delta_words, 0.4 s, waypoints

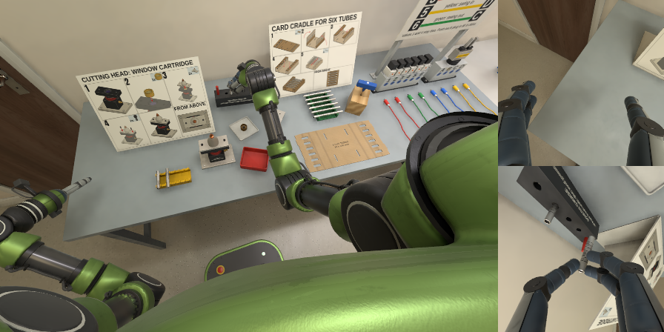R -61 589 680, -55 71 44, -36 28 -89, 7, tips 0 -10 145, 12 16 146, -12 11 144. L -594 632 220, -40 77 50, 77 -2 64, 126, tips 0 75 145, 12 -74 147, -12 -74 147. Base. Camera 755, 0 89 45, 100 0 0

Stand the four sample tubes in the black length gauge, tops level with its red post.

R right 8 down 40 away 58 tipaway 3 ccw 9 tipright 9 close 7t500507497i500501500m500491496 L left 1 down 1 tipaway 0 B500500500
